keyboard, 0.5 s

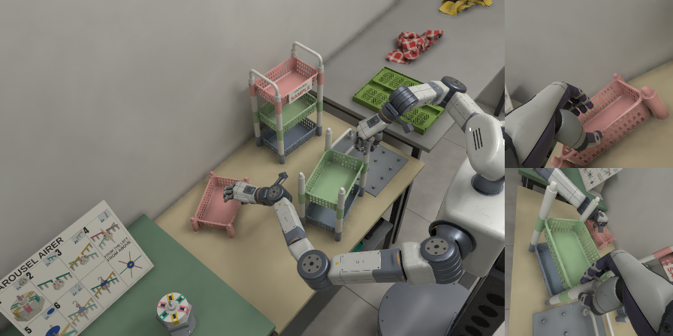R 284 1248 1093, -1 100 0, -99 -1 -17, 14, tips 15 29 124, 23 56 125, 6 60 125, -10 43 56, -22 42 51. L -188 1421 1043, -44 87 21, 79 49 -37, 42, tips 15 -18 125, 21 -75 125, 4 -75 125, -13 -76 121, -27 -78 109. Base. Camera 1508, -7 77 64, 100 9 0

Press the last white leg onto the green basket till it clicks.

R> f13 x13 thumb 3 9 -6 index -1 -7 -3 middle -1 -4 -2
